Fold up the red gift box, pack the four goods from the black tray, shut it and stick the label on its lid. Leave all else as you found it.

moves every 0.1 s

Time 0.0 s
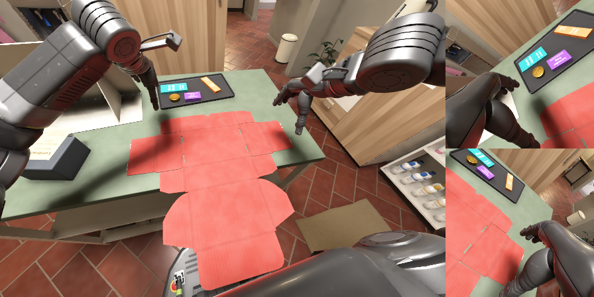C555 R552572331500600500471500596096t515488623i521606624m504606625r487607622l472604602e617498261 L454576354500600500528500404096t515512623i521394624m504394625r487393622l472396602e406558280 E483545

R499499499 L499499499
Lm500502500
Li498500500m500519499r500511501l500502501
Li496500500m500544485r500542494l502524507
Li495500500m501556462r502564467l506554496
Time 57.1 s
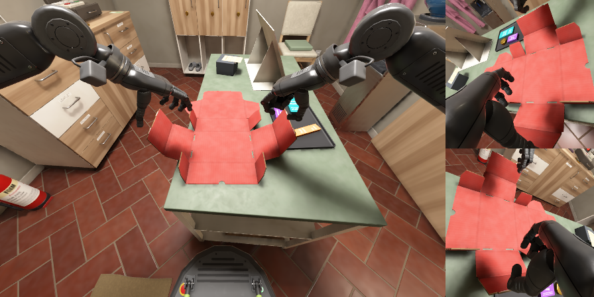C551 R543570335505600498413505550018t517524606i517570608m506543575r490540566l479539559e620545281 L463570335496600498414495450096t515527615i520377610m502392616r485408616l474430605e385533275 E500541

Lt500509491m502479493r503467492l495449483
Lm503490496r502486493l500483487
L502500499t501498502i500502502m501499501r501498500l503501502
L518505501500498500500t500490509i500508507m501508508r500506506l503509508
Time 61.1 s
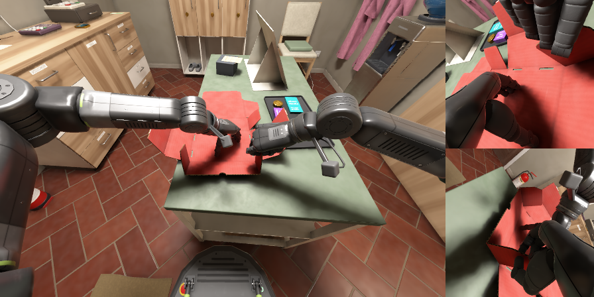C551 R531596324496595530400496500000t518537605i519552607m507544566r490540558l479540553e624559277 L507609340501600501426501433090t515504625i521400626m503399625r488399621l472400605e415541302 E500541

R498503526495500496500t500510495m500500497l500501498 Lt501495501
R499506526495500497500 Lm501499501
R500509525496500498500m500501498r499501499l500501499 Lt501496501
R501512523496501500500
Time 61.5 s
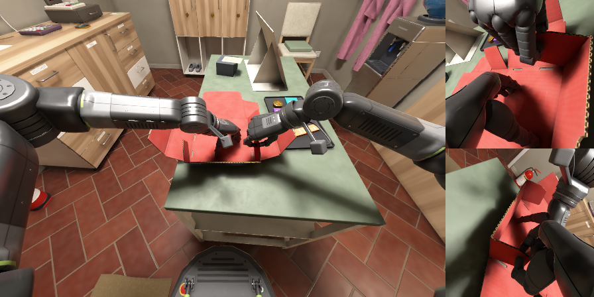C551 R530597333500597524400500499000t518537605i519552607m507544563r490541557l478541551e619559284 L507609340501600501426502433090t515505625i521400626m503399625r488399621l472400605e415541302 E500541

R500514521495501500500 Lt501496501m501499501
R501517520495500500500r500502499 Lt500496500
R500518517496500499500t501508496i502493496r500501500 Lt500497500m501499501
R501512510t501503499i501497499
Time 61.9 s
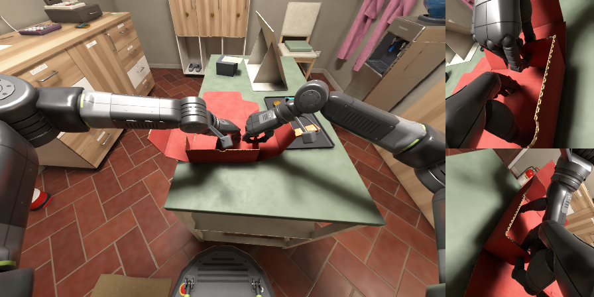C551 R530602340499598518400499500000t517538605i520551607m507545563r490543556l478542551e614562287 L507609340501600501426502433091t515505625i521400626m504400625r488399621l472400605e415541302 E500541

R501504501t500499500i499500500r500499500 Lm501499501
R502499497501500500500t500498500i496501500r500499500 Lm501499501
R502496496t500499500
R502487496501500500500t500499500
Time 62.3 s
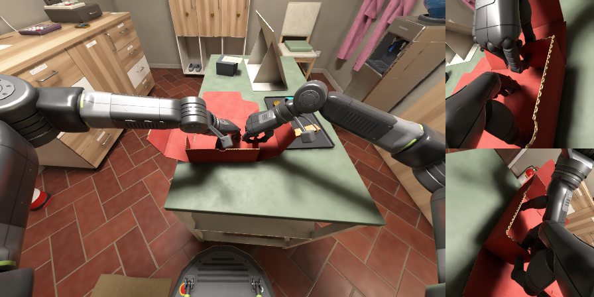C551 R530602340500598518400500500000t518536605i520552607m507545562r490542556l478542551e615562287 L507609340501600502426502433091t516506624i521400626m504400625r488399621l472400605e415541302 E500541

R502477497501500500500t500497500i499504500e503487499
R502471497t499490501i498512500m500500502r500499504l501498502 Lt499496501
R502470499501500501500i498513500m500498507l501497503
R505476515500502505500t500494501m500499509l500498505
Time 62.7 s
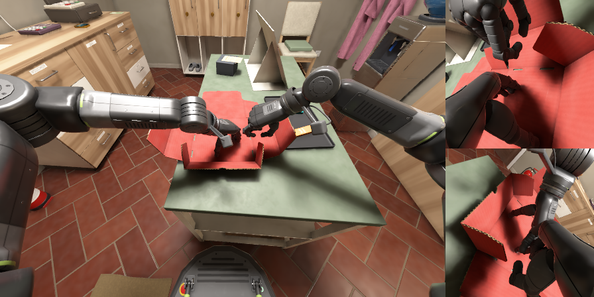C551 R531591338499598519400499500010t517528606i518562607m507544565r490541559l479540553e616557286 L507609340501600502426502433091t516506624i521400626m504400625r488399621l472400605e415541302 E500541

R509484534498504509500m500498508r500500505
R511495547497505512500m499500505 Lt499497501
R512501551497506513500r500500504l501500502
R512507551498506513500m500501502e484512513 Lm501499502
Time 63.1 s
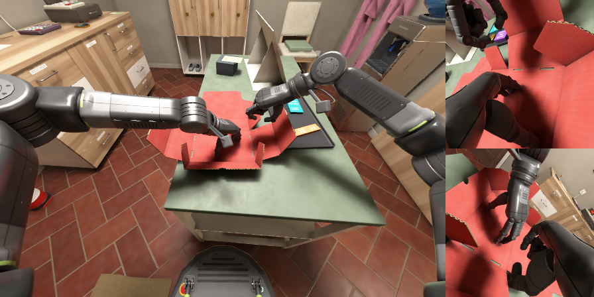C551 R535588355486598516401484507013t518527606i517566607m506543573r490540564l478539557e612560289 L507609340501600502426502433091t515506625i521400626m504400625r488399621l472400605e415541302 E500541

R512508548498505512500r500500502l501500502e481510514
R508506532499504508500l500500502 Lt499497500
hold
R500500501
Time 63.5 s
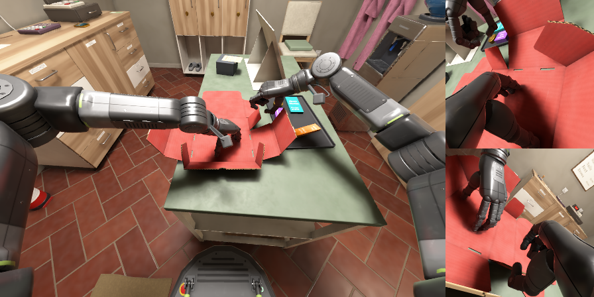C551 R538590368475596515405473512014t518527606i517567607m507544574r490540566l479539559e606563293 L507608340501600502426502433091t516507624i521400626m504401625r488399621l472400605e415541301 E500541

hold
Lt498497501m501498501
hold
hold
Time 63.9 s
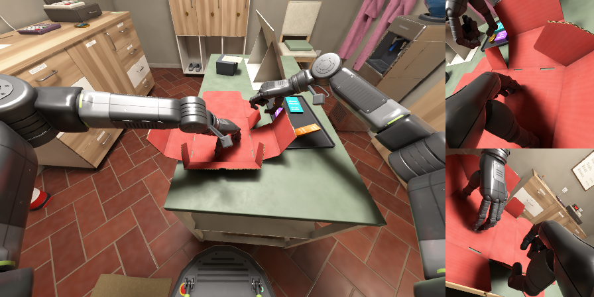C551 R538590368475596515404473512014t518527606i517567607m507544574r490540566l479539559e607563293 L507608340501600502426502433091t515506625i521400626m504400626r488399621l472400605e415541301 E500541

R499499501 Lt498497500
hold
R499499501
hold
hold
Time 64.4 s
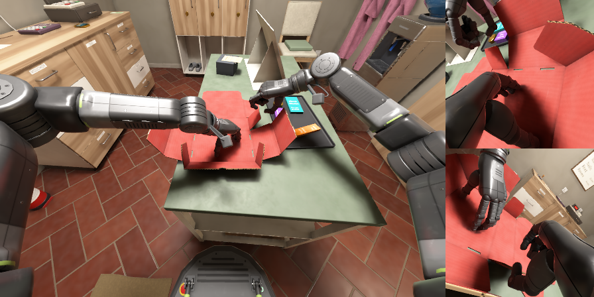C551 R538590369475596515404473513014t518527606i517567607m507544574r490540566l479539559e606563294 L507608340501600502426502433091t515506624i521400626m504400625r488399621l472400605e415541302 E500541

R504508517499502505500 Lm500498501
R507517532498504509500t500502500i500498500
R501524527498503508500t500503499 Lt498497501
R492523511t500502500 Lt498497501
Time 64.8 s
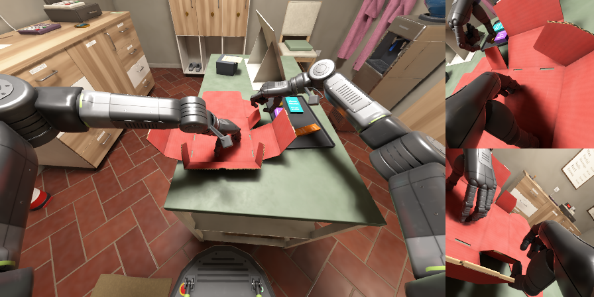C551 R539596377467593514408465516012t518528606i517565607m507544574r490540566l479539559e600567297 L507608340501600502426502433091t515507624i521400626m504401625r488399621l472400605e415541301 E500541

R490519501t500504500i501496500 Lm501497501
R492514499i501496500
R496507500t500503500i501496500
R498503500t500503500
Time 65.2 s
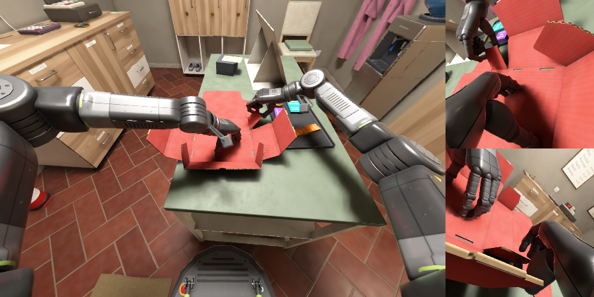C551 R535602377467593515408465516006t518531606i518561607m507544574r490540566l479539559e598571297 L507608340501600502426502433091t515506625i521400626m504400625r488399621l472400605e415541301 E500541

hold
Rt500500499i500498499m500500499
Rt500503498i500495498m500500497r500500497l500501498
Rt501507496i501492496l501500497
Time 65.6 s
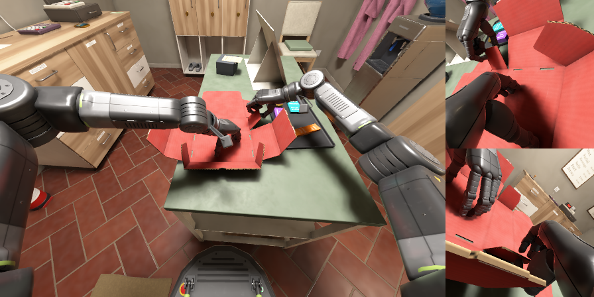C551 R535602377467593515408465516003t518533606i519559607m507544573r490540565l478539559e598571297 L507608340501600502426502433091t515506625i521400626m504400625r488399621l472400605e415541302 E500541

Rt501509496i501492496m500500497r500500497l501501497
Rt501510496i501492497m500500497r500500497l501501498 Lt497498500
Rt501510496i501495499m500500497r500500497l501500498
Rt501510496i500496500m500500497r500500497l500500498
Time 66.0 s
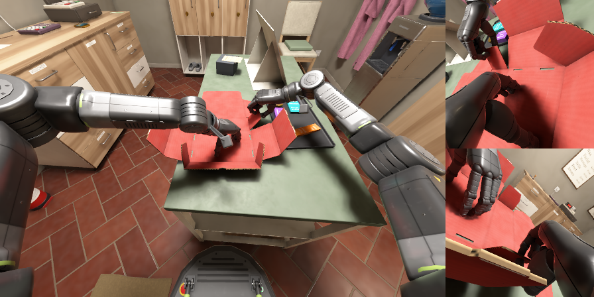C551 R536602377467593515408465516000t517535606i520551604m507545571r490540561l479540555e598571297 L507608340501600502426502433091t515506624i521400626m504400625r488399621l472400605e415541301 E500541

Rt502511495i501496499m500500497r500500497l500500498
Ri501494498m500500497l500500498 Lm501497501
Rt501511494m500500497r500501497l500501498
R500500499501500499500i501493497m500500497l500501498
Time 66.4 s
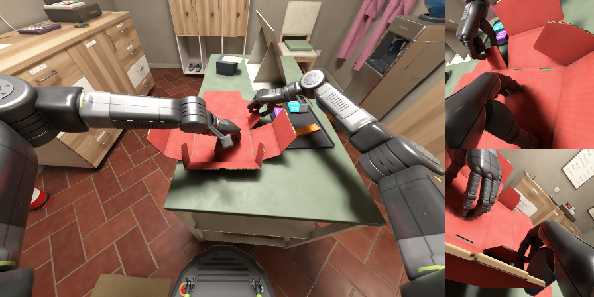C551 R535602377467593515408465516000t517536606i520552605m507545567r490540558l479540553e598571297 L507608340501600502426502433091t515506624i521400626m504400625r488399621l472400605e415541302 E500541

R498496494504500494500m500500497
R495491487508500488500t502511494m500500497r499501499l500501499e518485493
R492487481510499485500
R492487477511498484500
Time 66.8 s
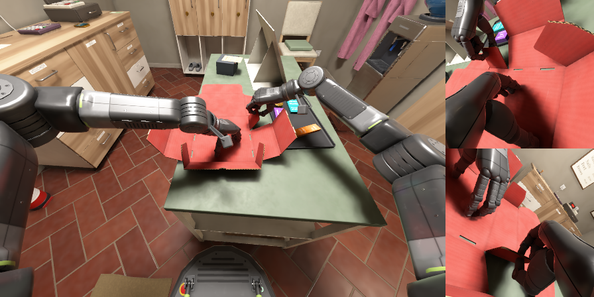C551 R534599374479595524404476513000t516537606i519552606m507545564r490542557l478542551e603566295 L507608340501600502426502433091t515507624i521400626m505400625r488399621l472400605e415541301 E500541

R491490476511497485500m500500499r500501499 Lm500496501
R491492475512497486500
R490495475512496487500t503511494i502490494r500501499 Lm498496501
R491498474513496489500
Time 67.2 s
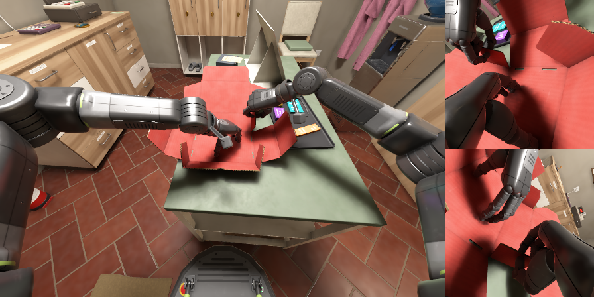C551 R532596366497592539400494507000t517538606i519552607m507545563r490542556l478542551e609561292 L508609340501600502426502433093t513507624i521400626m506399625r488399621l472400605e415541301 E500541

R493502475513496492500 Lt500496501m497498501
R496505475513496496500
R498509476512496498500
R499512477512497499500 Lt501496501m497499501
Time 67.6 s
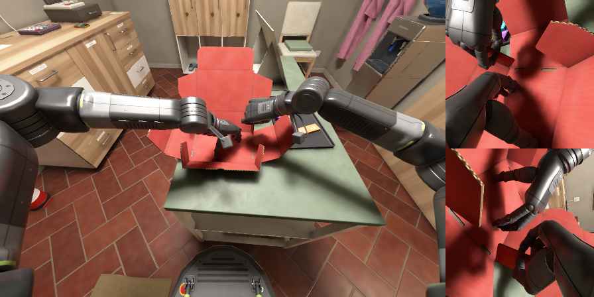C551 R531596358501583556400500501000t516538606i519552607m507546562r490543556l478542551e615561286 L508609340501600502425502434093t513507624i521400626m505399625r488399621l472400605e415541302 E500541

R498515479513499500500e515507483
R498517482512500500500t502510495i502489492 Lt502496501
R498513488507499500500
R499508495502499500500 Lt503496501m497500502
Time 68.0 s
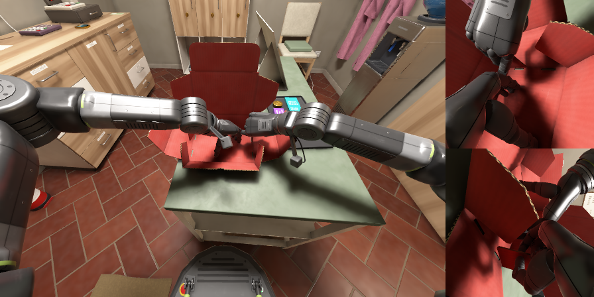C551 R530601352500573568400500500000t517538606i520552607m507546562r490543556l478542551e620564281 L508609340501600502425502434092t513507624i521400626m504398625r488399621l472400605e415541302 E500541

hold
Lt504496501m497501502
hold
R499504498500501500500t502509496 Lt504496501
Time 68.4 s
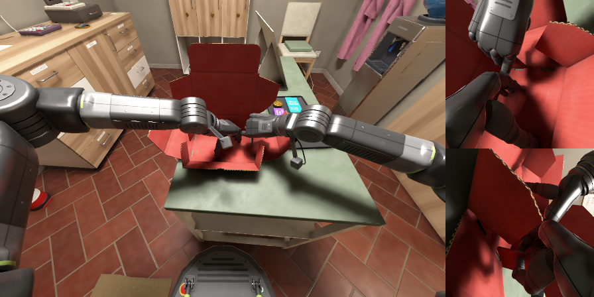C551 R530601352500573569400500500000t517538606i520552607m507546562r490543556l478542551e620564281 L508609340501600502425502434092t513507624i521400626m504399625r488399621l472400605e415541302 E500541

R501505495501503500500 Lt505496501m497501501
R501506493502503500500 Lm497502501
R500505494503502499500
R499505495 Lt506495501
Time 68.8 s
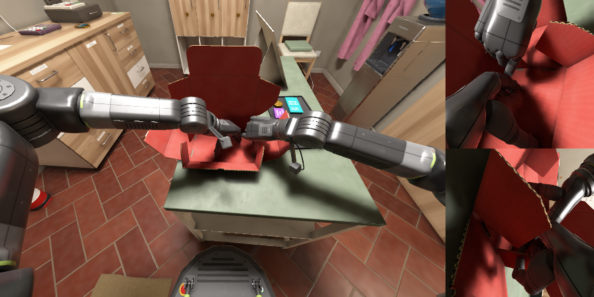C551 R531602350502570571400500504000t516538606i520551607m507546563r490543556l478542551e621566279 L508609340502600502425502434093t513507624i521400626m504399625r488399621l472400605e415541302 E500541

hold
Lm497502501
Rt503510496i502489491
Lt506494502
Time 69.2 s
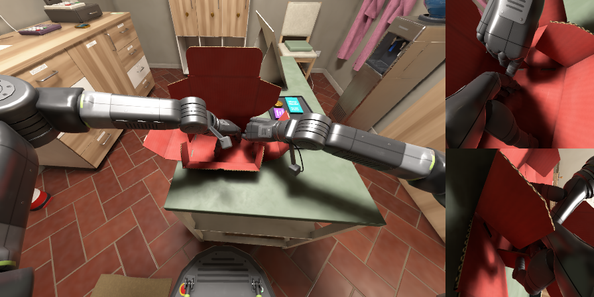C551 R531602350503570572400500504000t516537606i520551607m507546563r490543556l478542551e621566279 L508609340502600502425502434093t514507624i521400626m504399625r488399621l472400605e415541302 E500541

L495510500498497502500t507496502i500497500m497500501r500498500l500498499
L494501500497491501500t507502500i500492498m497493501r500492499l500494496
L494491500496484501500t507510495i500488495m496486497r500487496l501491494
L493481500497480500500t504519490i500485492m497484493r500488495l500488491
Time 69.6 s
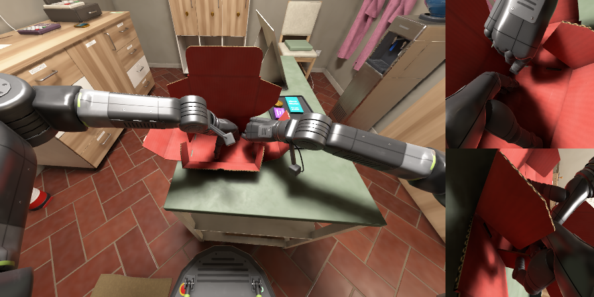C551 R531602349503570571400500504000t516537607i519551607m507546562r490543556l478542551e622566278 L506607339501600498434499425096t521512622i521392623m501389624r488390619l473395602e415540301 E500541

L493472499498480499500t499518490i500487492m500484490r500487492l500489492
L490472498497481499500t495511494i500490494m502492494
L488474498497481500500t494504497i500492494m503497497e499481495
L485477499497481500500t496501500i500493495r500498499l499496496e497482494
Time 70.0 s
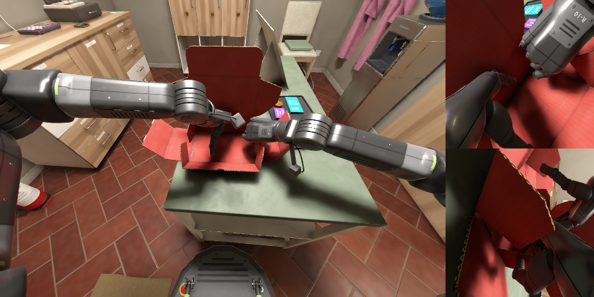C551 R531602349503570571400500504000t516537607i519551607m507546562r490543556l478542551e622566278 L502596339503600496457498410096t515526615i521383619m503379616r488379613l472386595e414534299 E500541

L483478499498482499500i500493495m501501500l499496497e495485493
Rt504509496 L481480499497482499500i500495495e493488493
L479482499497482499500e494489493
L478485499497481500500
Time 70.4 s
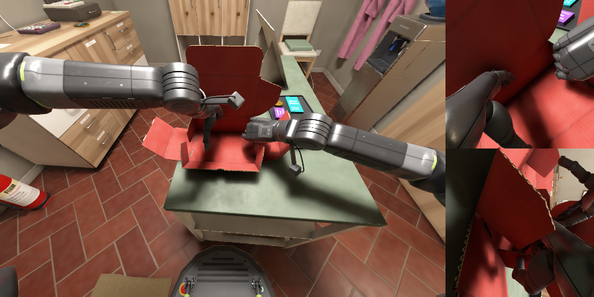C551 R531602349503570571400500504000t517537607i519551607m507546562r490543556l478542551e622566278 L495589339506600493481494402096t515526615i521378615m504379616r488379613l472383592e411528296 E500541

L477485499498481500500i500501500
L475489498498481499500
L474492498498482499500
L474498499497482499500
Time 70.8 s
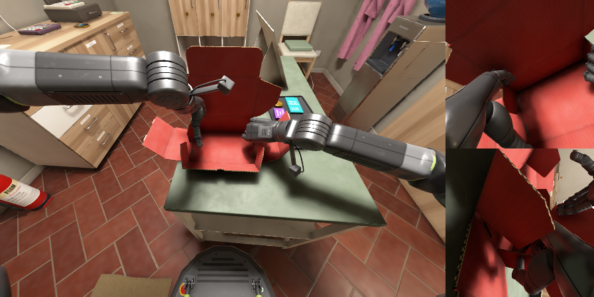C551 R531602349503570571400500504000t517537607i520551607m507546562r490543556l478542551e622566278 L485585339509599492507492401096t515526615i521380615m504379616r488379613l471383592e407526293 E500541

L477504499497483500500
L485510499498489500500e496501498
L495512499
L500513499
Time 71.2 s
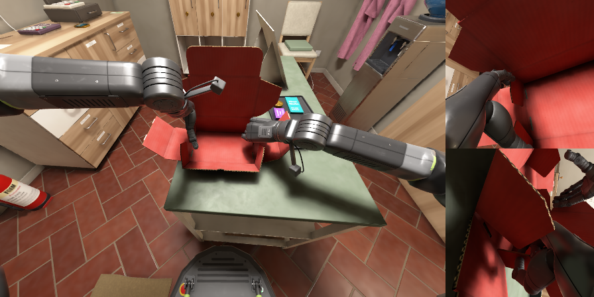C551 R531602349503570571400500504000t517537607i520551607m507546562r490543556l478542551e622566278 L480588338511599491520489403096t515526615i521380616m504379616r488379613l471383592e405526292 E500541

Rt503507498i502492493 L500512499
R500500501497500500500t501502499i501497498 L500508499
R500497503495500500500t500499500i500501500
R501494506494500500500t500498500
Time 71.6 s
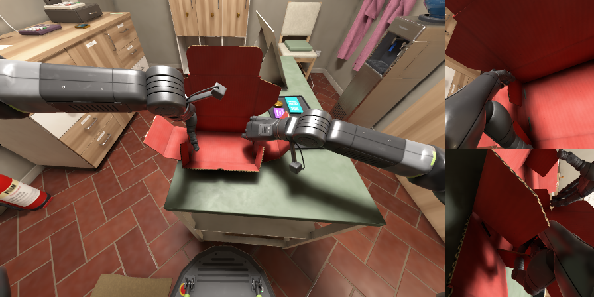C551 R531602350503573568400500504000t517536607i520552607m507546562r490543556l478542551e621565279 L480590339510599494520492402096t515526615i521380616m504378615r488379613l471383592e405527293 E500541

R501490507494500501500t499500500
R501481505496500501500t500499500i500501500 Lm500502503
R500473503497500501500t500496500i500504500 Lm500504503
R501469502498500500500t500490500i498512501m500499505r500498503l500500502 Lm500505504
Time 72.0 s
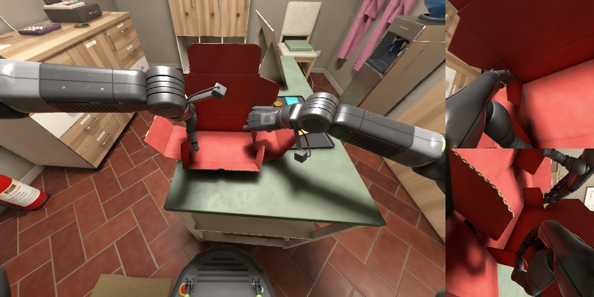C551 R532594352502577564400499504001t517534607i519555607m507545563r490543556l478542551e620561281 L480590339510599494520492402096t515526615i521380616m504375614r488379613l471383592e405527293 E500541

R501469500497500500500t500490500i498513501m500499506r500498506l500499503 L499505498497500499500m500507504
R501472486491500502500t500495500m500500506r500499505 Lm500508504
R501477470485500504500m500500506r500500503l501498505e506485494 Lm500508504
R501485458482499505500m500499505r500500502l500499503e510488489 Lm500508504
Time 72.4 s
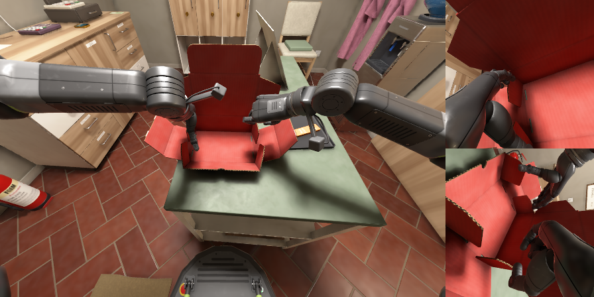C551 R532584344499585552400496504014t517527607i518566608m507545571r490541561l478540556e621555280 L480590339510599495521493402096t515526615i521380616m504378616r488379613l471383592e405527293 E500541

R501494454482499504500i500501500m500499504r500500502l500500503
R501503455482499504500r500500502l500500502 Lm500507504
R501509459482499504500m500500501r500500502 Lm500507504
R500508474488499503500r500500502
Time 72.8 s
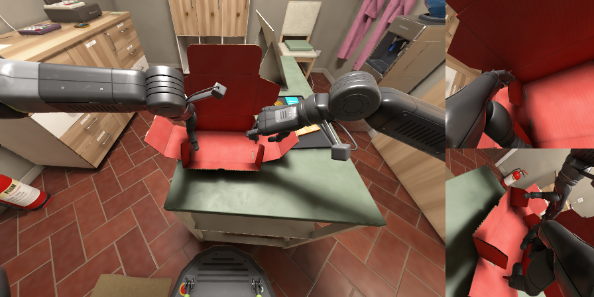C551 R533586326493595531400492504014t517527607i518567608m507544574r490541564l478540558e625554275 L480590339510599495520493402096t515526615i521380616m504379616r488379613l471383592e405527293 E500541

R499504489r500500502l501500501 Lm500507503
hold
Rr500499501l501499501 Lm500507503
hold
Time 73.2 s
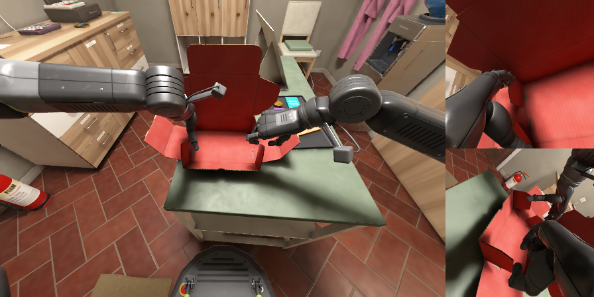C551 R532587325493595529400491503014t517527607i518567608m507544574r490541566l479540559e626555274 L480590339510599495521493402096t515526615i521380616m505380617r488379613l471383592e405527293 E500541

Lm499506503
hold
R499499499
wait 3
R498509499t501502499i500499500
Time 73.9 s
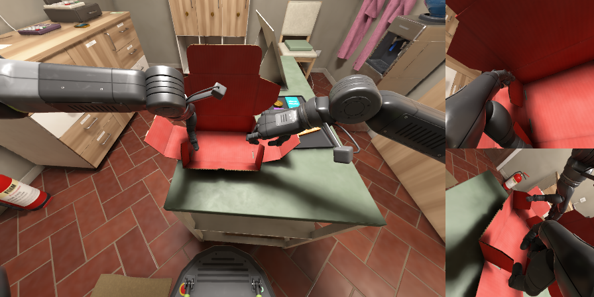C551 R532587325493595529400491503014t517527607i518567608m507544574r490540566l479539560e626555275 L480590339510599495520493402096t515526615i521380616m504380617r488379613l471383592e405527293 E500541

R496519499500501499500t501505498i500496498m500500499r500501499l500501499
R497522499t501505500i501495500m500500501r500501500l500501500
R498516499500500499500
R499509499i500496501r500500501l500500501
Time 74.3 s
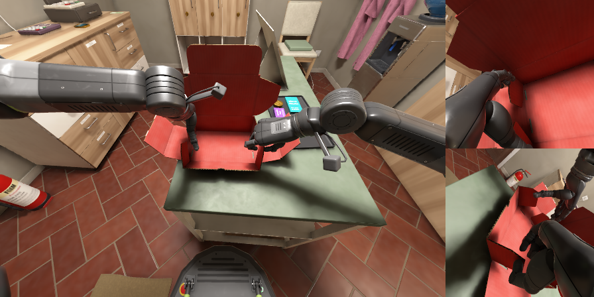C551 R532594325494596529400492504007t518531606i518563607m507544574r490541566l479540559e625558275 L480590339510599495520493402096t515526615i521380616m504380617r488379613l471383592e405527293 E500541

Rt500501500
Rt500502499 Lm499506502
Rt500500499i500498499
Rt500503498i501495498m500500498r500500498l500500498 Lm498506502
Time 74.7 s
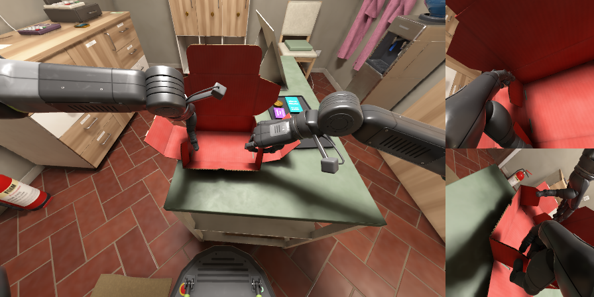C551 R531595325494596529400492504004t518533606i518560608m507544575r490541566l479539560e625558275 L480590339510599495520493402096t515526615i521380616m504380616r488379613l471383592e405527293 E500541

Rt500503500i501495500m499500500r500499500l500499500
Rt500504501
Rt500498501i500497501r500500501l500500501 Lm499505503
Ri500496500
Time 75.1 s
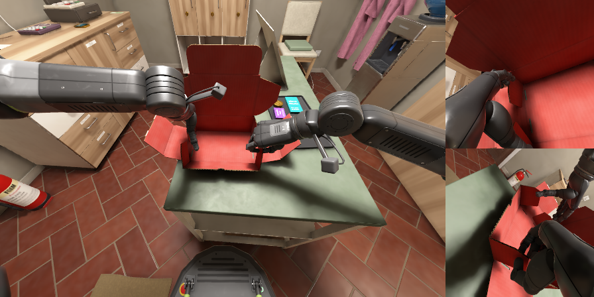C551 R531595324494596529400492504000t518535606i519556608m506544574r490540566l478538560e625558275 L480590339510599495520493402096t515526615i521380616m504380616r488379613l471383592e405527292 E500541

Rt500499500i500499500
Rt500505498i500497498m500500498r500500499l501500499
Rt501510496i502493496m500500497r500500497l501500497
Rt501512494i502491494
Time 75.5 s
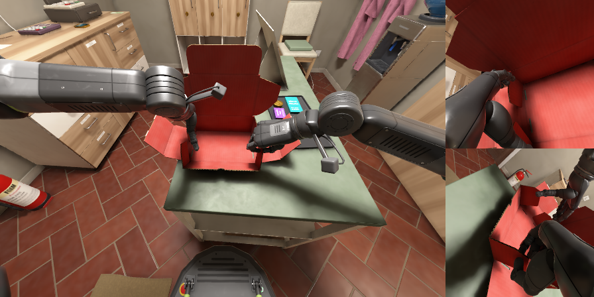C551 R532595325494596529400492504000t518536606i520552606m506544573r490540565l479539559e625558275 L480590339510599495520493402096t515526615i521380616m503379616r488379613l471383592e405527293 E500541

Ri501493496m500500497r500500497l501500497
Rt501511495i501492496m500500497r500500497l501500497
Lm500506504
Rm500500497r500500497l500500498
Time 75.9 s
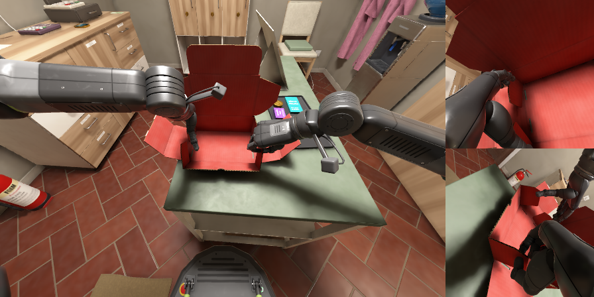C551 R532595324494596529400493504000t518536606i519551606m506545570r490540562l479539555e625558275 L480590339510599495520493402096t515526615i521380616m504379616r488379613l471383592e405527293 E500541

R499500500m500500497r500500497l500500498
R499504502499500499500
R499507504499500497500t500507496i501496497m500500497r500501497l500501498
R499509508498500496500t500509495i501495496m500500497e494498509 Lm500505502
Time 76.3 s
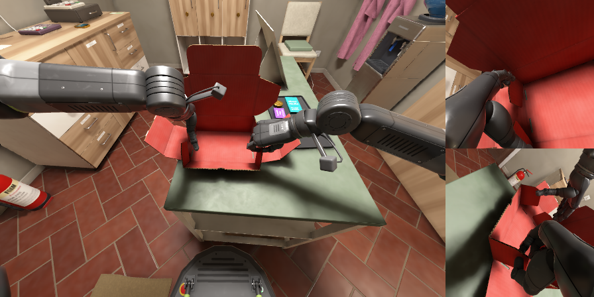C551 R531595325494596529400493504000t518536606i519551607m506545567r490540559l479539553e625558276 L480590339510599495520493402096t515526615i521380616m504379617r488379613l471383592e405527293 E500541

R499509513497500497500i501493496m500500497
R498510517495500497500t501511495m500500498r499501499l500501499
R498512519495500496500i501493496
R499514519495500497500r499501499l500501499
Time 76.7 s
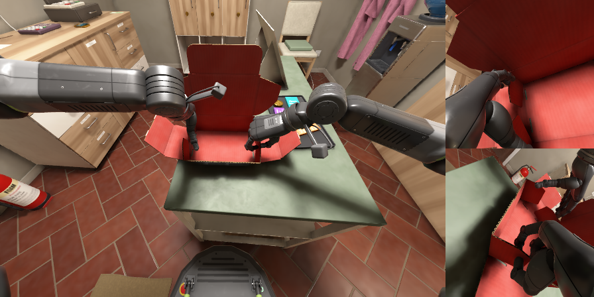C551 R531597331499597524400498504000t518536606i523551607m506545563r490541557l478541551e620557281 L480590339510599495520493402096t515526615i521380616m505379617r488379613l471383592e405527293 E500541

R500515518495500498500r500502499l500501499
R500516516496500499500 Lm498505503
R500516515496500500500
R500512509 Lm499505502
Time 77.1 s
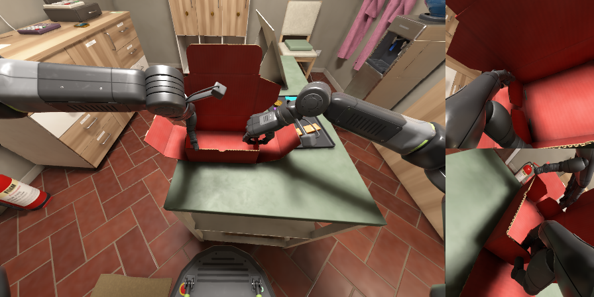C551 R531602338500598517400500504000t518537606i519551606m506546562r490543556l478542551e616560286 L480590339510599495520493402096t515526615i521380616m504380617r488379613l471383592e405527293 E500541

hold
hold
L500510496504500501500
L500516495512500503500
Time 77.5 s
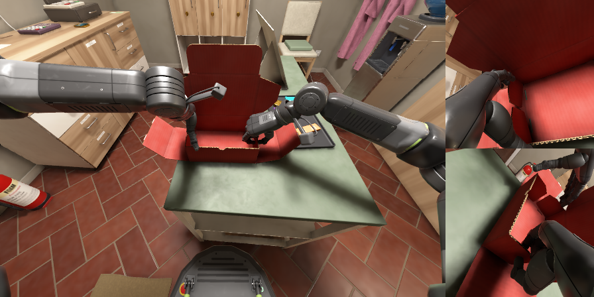C551 R531603339500599516400499504000t519537606i519551606m506546562r490543556l478542551e615560286 L480590339510599495520493402096t515526615i521380616m504379616r488379613l471383592e405527293 E500541

L500519494516500504500e505505505
L500519494516500503500e507505506
L500519494516500503500
R501504500t500508496i501494496 L500518494515500503500m499507504
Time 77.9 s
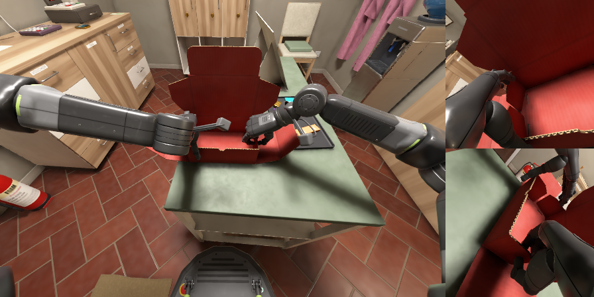C551 R531604339500599516400499504000t519537606i519551606m506546562r490543556l478542551e615560286 L480597339504597524520523405096t515526615i521380616m504377616r488379613l471383592e409530296 E500541

R501502499t500503499i500498499 L500513495509500502500m499509504
R501499498501500499500t500499500i500501500m500500501
R500497497t500498500 L500504498499500499500m499512504
R500493496502500500500t500499500 Lm499513504
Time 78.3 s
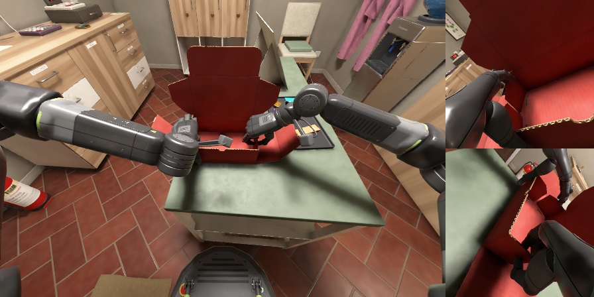C551 R531603339501599517400500504000t519536606i519552607m506546562r490543556l478542551e616560286 L480599338502594534519533408096t514527615i521380616m504375615r488379613l471383592e411532297 E500541

R501484495i500501500 Lt501500499m499514504
R502474496t500497500i499504500
R501469496501500500500t499491501i498512500m500499504r500498504l500498504 Lm499514504
R502467497501499500500t499498501i499505501m500498507r500499504l500499503 Lm499514505
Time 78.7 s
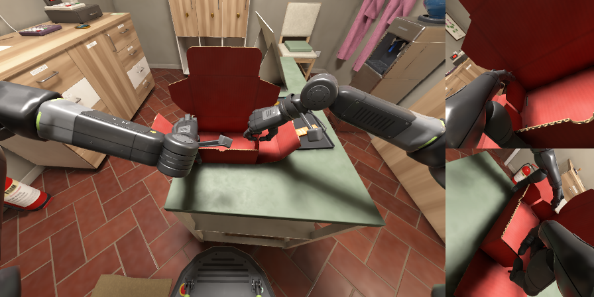C551 R532595337501598519400500504004t518532606i519557607m506546563r490543556l478541551e617557285 L480599338502594534519533408096t515526614i521380616m504377616r488379613l471383592e411532297 E500541

R505461498501500502500t499494501i499508501m500499505r500498507l501498506
R512456499501500504500t499492501i499509501m500498505l501499503e508484493 Lm500514505
R523459499501500505500t498487501i498515500m500499504r500500504
R534466500502500505500t498488501i498514500m500500505r500500502l500500502 Lm500514504
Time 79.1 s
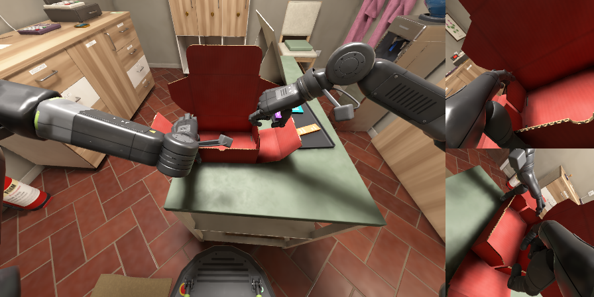C551 R537578337496598521400495504019t517522607i517569608m506543571r490541563l479539556e620551282 L480598338502594535519534408096t514526614i521380616m504378616r488379613l471383592e411532297 E500541

R543478500501500505500t498494500r500500502 Lt502501500
R548488500501500505500 Lm499514504
R550498500501500505500t500500499m500500501r500500502l500500502 Lm499514504
R550504500501500505500e519506469 Lt501500500
